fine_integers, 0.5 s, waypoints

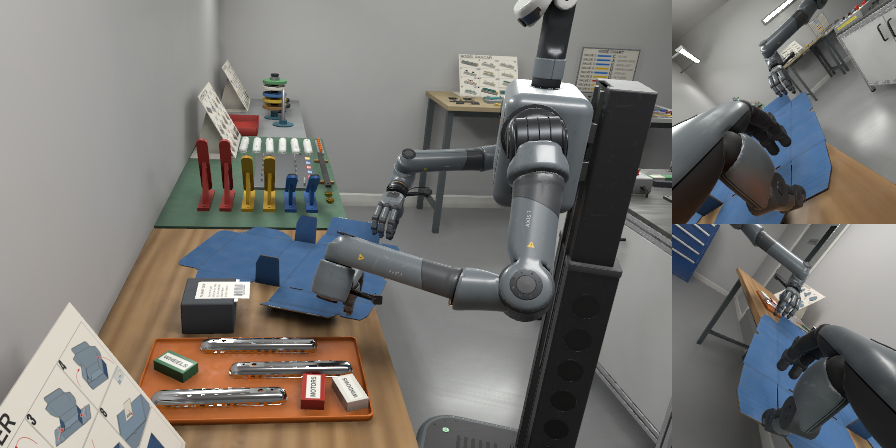R 393 -194 43, 6 42 -90, 11 90 43, 49, tips 17 14 123, 27 80 125, 6 80 125, -16 80 121. L 404 222 46, 3 -44 -90, -6 90 -44, 49, tips 17 -14 123, 27 -80 125, 6 -80 125, -16 -81 121. Base. Camera 173 1364 693, 22 -90 -37, -97 -26 5
39254,-19372,4329,1912,30255,6783,4950,1715,1404,12344,2654,7985,12490,560,8023,12473,-1555,8009,12132,40386,22211,4606,-1025,30405,-6987,4913,1680,-1419,12318,2653,-7963,12465,560,-8002,12450,-1558,-8052,12139,0,0,0

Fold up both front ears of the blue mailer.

38848,-18518,2423,1918,30257,6737,4964,1720,1459,12344,2653,8066,12489,560,8022,12476,-1590,7993,12130,39937,21068,2634,-1045,30407,-6951,4959,1659,-1417,12318,2646,-7977,12438,560,-8034,12499,-1584,-8037,12137,11,-1,-3
